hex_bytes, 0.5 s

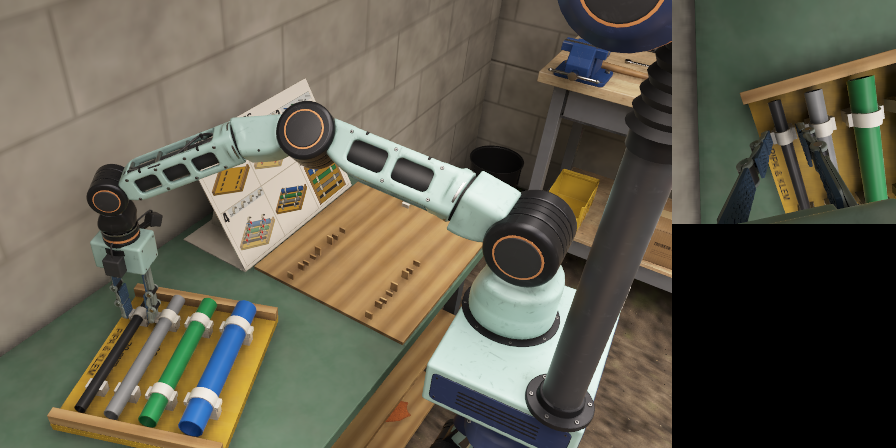R -361 887 870, 0 100 0, 98 0 -21, 42. Base. Camera 943, 1 61 79, 100 -2 0

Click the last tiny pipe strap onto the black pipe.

9208F864C8018018FAB24800800800
